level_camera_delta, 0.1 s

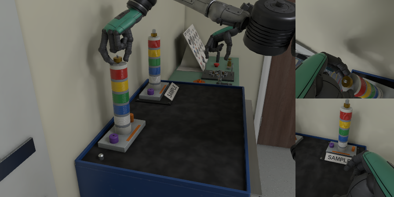R 271 290 1040, -20 87 -45, -91 0 41, 39, tips 15 9 125, 15 84 126, 6 44 74, -10 40 66, -21 39 59. L -90 201 728, -1 100 -1, 88 1 48, 31, tips 15 -24 124, 24 -69 125, 6 -70 125, -10 -40 66, -21 -39 59. Base. Camera 461, -1 41 91, 100 3 0

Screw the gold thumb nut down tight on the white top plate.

R500500500500500500501t500500500i500500500m500500499r500500500l500500500 L501499502500500500499t500500500i500500500r500500500l501500500
